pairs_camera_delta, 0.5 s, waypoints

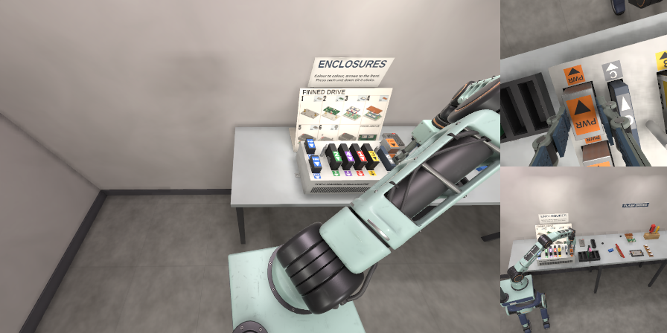R 613 -21 712, 0 61 79, -100 1 0, 39. Base. Head -9 53. Camera 688, 0 -61 -79

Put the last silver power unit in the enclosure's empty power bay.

position x=-1 y=-1 z=+0 rotation rx=-0.2 ry=-0.1 rz=+0.1 grip=-39 | base forward=+0 left=+0 turn_left=+0.0
